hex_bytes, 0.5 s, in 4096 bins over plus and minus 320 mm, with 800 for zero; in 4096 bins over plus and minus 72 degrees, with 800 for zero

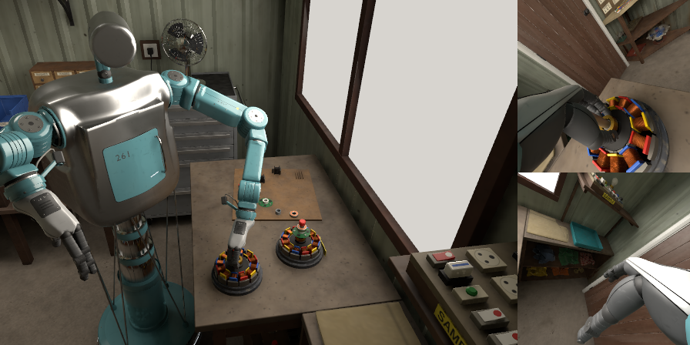R -344 523 513, 0 100 0, 79 0 -62, 96, tips 15 -12 123, 21 106 124, 4 106 125. L -51 880 863, 0 100 0, 21 0 98, 28, tips 16 -25 124, 24 -68 125, 6 -68 125. Base. Camera 960, 1 54 84, 100 -2 0

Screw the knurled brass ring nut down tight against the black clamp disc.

8008008008008008000008008008008008008008008008007F77FD8007FB7F7CBFDE97F88007FF800800800800800800800800800
